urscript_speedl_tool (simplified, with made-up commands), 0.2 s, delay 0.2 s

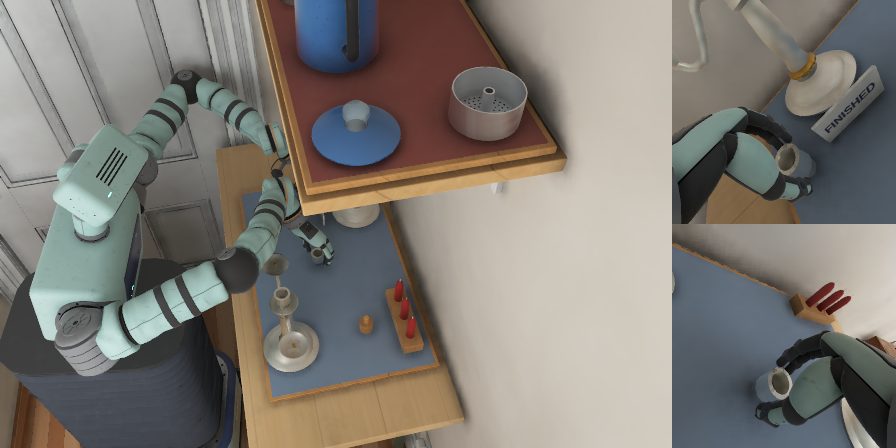R -77 1223 892, 0 100 0, 80 0 -61, 46, tips 13 10 104, 20 69 105, 5 69 105. L -94 1223 1136, 0 100 0, -98 0 -19, 45, tips 13 -10 105, 20 -68 105, 6 -68 105. Base. Camera 1273, -2 78 63, 100 3 0

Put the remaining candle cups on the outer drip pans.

right: speedl(in_tool([0.000, 0.000, 0.000, 0.00, 0.00, 0.00]), a=5)
right: rq_move(187)
right: set_thumb([0.000, 0.035, 0.000])
right: set_index([0.000, -0.041, 0.000])
right: set_middle([0.000, -0.039, 0.000])
left: speedl(in_tool([0.000, 0.000, 0.000, 0.00, 0.00, 0.00]), a=5)
left: rq_move(191)
left: set_thumb([0.000, -0.029, 0.000])
left: set_index([0.000, 0.032, 0.000])
left: set_middle([0.000, 0.032, 0.000])
set_base([0.000, 0.000, 0.00])
